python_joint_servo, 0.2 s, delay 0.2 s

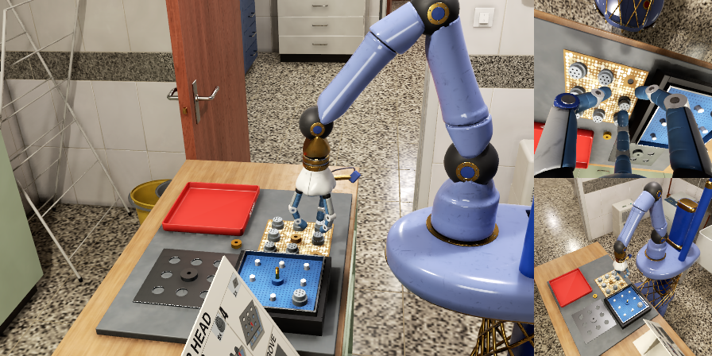R joints 15 13 21 130 -6 38 -64, 396 28 107, 1 2 -100, 28 96 2, 39, tips 0 -28 146, 24 14 147, -24 14 147. Torso joints 566. Base. Camera 287 1148 841, 17 -86 -48, -98 -17 -5
arm.servo_j([0.263, 0.220, 0.365, 2.261, -0.103, 0.670, -1.112])
arm.gripper.move(0.039)
arm.move_thumb(0.000, -0.028, 0.146)
arm.move_index(0.024, 0.014, 0.147)
arm.move_middle(-0.024, 0.014, 0.147)
torso.move(0.566)
base.move(0.000, 0.000, 0.000)

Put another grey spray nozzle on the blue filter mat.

arm.servo_j([0.306, 0.305, 0.306, 2.302, -0.166, 0.544, -1.159])
arm.gripper.move(0.040)
arm.move_thumb(0.000, -0.027, 0.146)
